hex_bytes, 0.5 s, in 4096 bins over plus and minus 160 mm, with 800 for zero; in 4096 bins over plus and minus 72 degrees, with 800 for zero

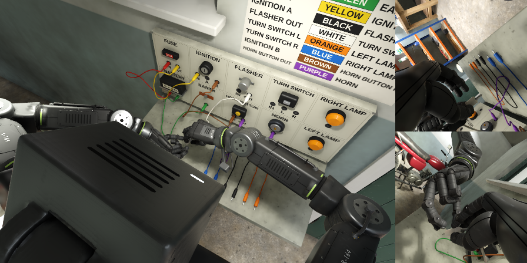R -28 692 411, -39 88 28, -81 -47 34, 4, tips 12 29 104, 20 45 105, 5 46 105, -8 35 47, -18 35 43. L -51 702 403, 82 39 42, -32 -30 90, 21, tips 12 -22 104, 20 -56 106, 5 -56 105, -9 -34 55, -18 -33 50. Base. Camera 868, -1 84 54, 100 1 0

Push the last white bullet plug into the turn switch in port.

6BB60962C90E6FB6B1FFF8008008008008008008008008008008008008008008007377F27FF7E47F07E5BAB80080080080080080080080080080080D80A800800800800800800
